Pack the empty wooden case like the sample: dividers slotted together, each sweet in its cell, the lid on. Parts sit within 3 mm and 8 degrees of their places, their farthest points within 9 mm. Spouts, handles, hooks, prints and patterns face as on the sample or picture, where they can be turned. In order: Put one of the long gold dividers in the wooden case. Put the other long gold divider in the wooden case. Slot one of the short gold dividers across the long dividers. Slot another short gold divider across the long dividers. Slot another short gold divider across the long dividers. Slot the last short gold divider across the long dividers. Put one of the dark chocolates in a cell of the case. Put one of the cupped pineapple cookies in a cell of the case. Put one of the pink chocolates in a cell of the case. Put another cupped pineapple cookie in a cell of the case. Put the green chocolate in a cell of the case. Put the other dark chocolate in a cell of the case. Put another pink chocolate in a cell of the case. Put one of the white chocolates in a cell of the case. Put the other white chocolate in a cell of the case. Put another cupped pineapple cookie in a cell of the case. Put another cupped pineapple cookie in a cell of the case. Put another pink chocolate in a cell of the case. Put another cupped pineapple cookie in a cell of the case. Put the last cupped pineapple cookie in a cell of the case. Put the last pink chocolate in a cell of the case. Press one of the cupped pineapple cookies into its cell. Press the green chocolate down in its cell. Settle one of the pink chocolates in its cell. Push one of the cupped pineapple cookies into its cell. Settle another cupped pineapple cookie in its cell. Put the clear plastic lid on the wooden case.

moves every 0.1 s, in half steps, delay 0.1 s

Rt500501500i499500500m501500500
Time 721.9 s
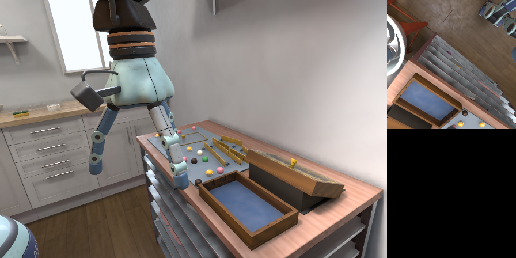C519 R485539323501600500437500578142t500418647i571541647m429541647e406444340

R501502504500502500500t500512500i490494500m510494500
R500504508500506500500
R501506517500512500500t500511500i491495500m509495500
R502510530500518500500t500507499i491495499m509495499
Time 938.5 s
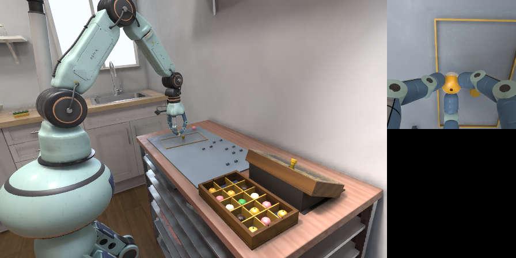C519 R479590497500600501516499599018t500483646i515508646m485508646e440461456

R554500404498536500500
R552500404498536500500
R552500406498536500500
R554500406498536500500
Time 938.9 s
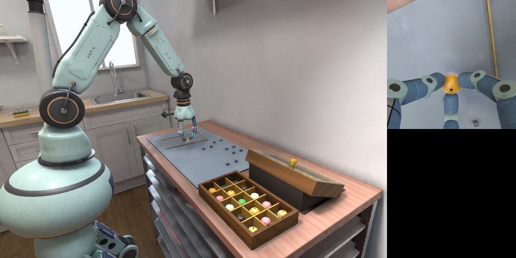C519 R491589476500600500542500591018t500483646i515508646m485508646e445459446

R554500406498536500500
R552500406498536498500
R552500406500536498500
R554500406500534500500
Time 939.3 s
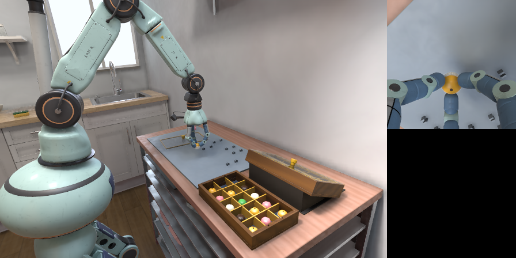C519 R503589454500600500566500575018t500483646i515508646m485508646e450460437

R554500406498534500500
R552500406498536500500
R554500404498538500500
R554500406498536500500
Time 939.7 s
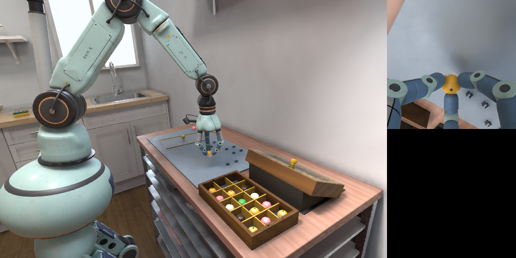C519 R515589433499600501584500555018t500483646i515508646m485508646e456462428

R552502406498536498500
R552502408498534498500
R549504413498530500500
R541510427498522500500
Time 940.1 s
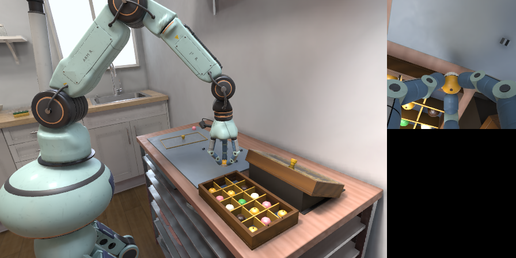C519 R528590410500600500596500528018t500483646i515508646m485508646e464468416

R529514447498514500500
R516514470
R508512487500500498500
hold
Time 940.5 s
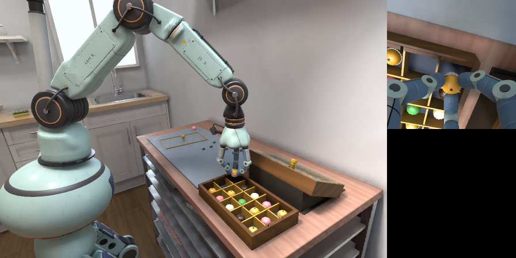C519 R532592402499600500598501522018t500483646i515508646m485508646e468472412

hold
hold
R498508500
R496516501
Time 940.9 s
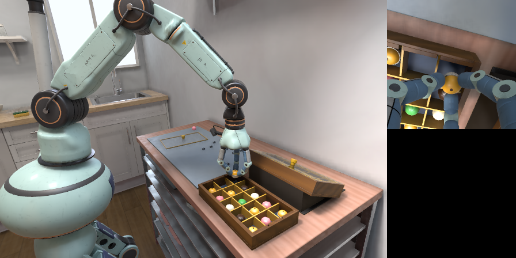C519 R532593402500600500597500522018t500483646i515508646m485508646e468472412

R496518501
R498514500
hold
hold
